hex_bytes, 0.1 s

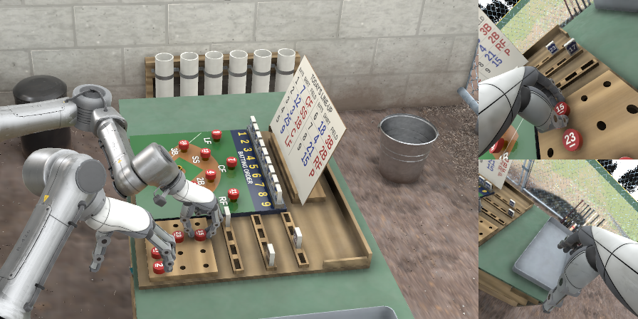R -147 849 902, 0 100 0, 98 0 18, 104, tips 9 -10 133, 25 112 135, 7 113 135, -11 113 131. L -40 1144 1322, 0 100 0, -98 0 -18, 25, tips 15 -30 135, 26 -72 135, 7 -71 136, -11 -43 71. Base. Camera 2039, 3 57 82, 100 -5 0

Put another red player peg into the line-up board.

800800800800800800000800800800800800800800800800800800800800800800800800800E6C8007B17E98017D77F580D8257F6800800800800800800
